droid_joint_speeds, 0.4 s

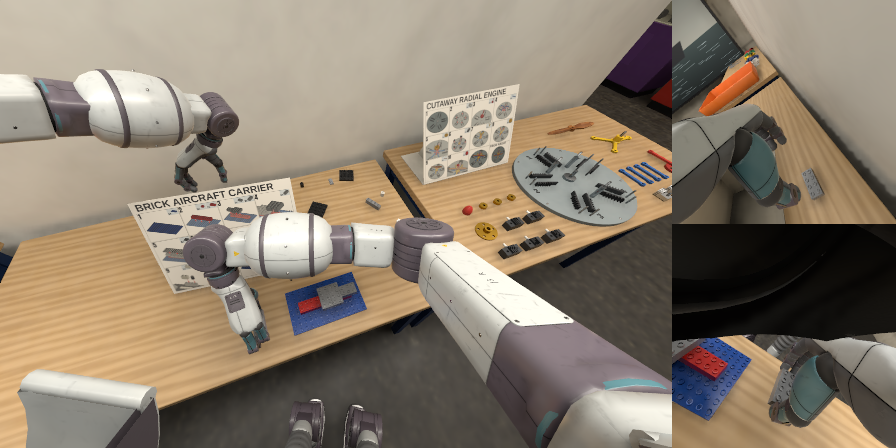R joints 69 -5 -94 95 -91 102 77, 277 230 72, 1 0 -100, -88 -47 -1, 57, tips 22 19 153, 30 97 155, 6 97 155. L joints 110 54 -119 88 75 -97 152, 668 502 173, 0 0 -100, 42 -91 0, 75, tips 21 -10 153, 30 -106 154, 5 -106 154. Torso joints 529. Base. Camera 149 9 734, 58 7 -81, 12 -99 0

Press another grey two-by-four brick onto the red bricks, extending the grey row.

[0.22, 0.38, -0.06, 0.24, 0.16, -0.10, -0.13, 0.64, 0.000, 0.000, 0.000, 0.000, 0.000, 0.000, 0.000, 0.000, 0.000, 0.00, 0.00, 0.00, 0.00, 0.00, 0.00, 0.00, 0.37, 0.000, 0.000, 0.000, 0.000, 0.000, 0.000, 0.000, 0.000, 0.000, 0.001, 0.000, 0.000, 0.000]
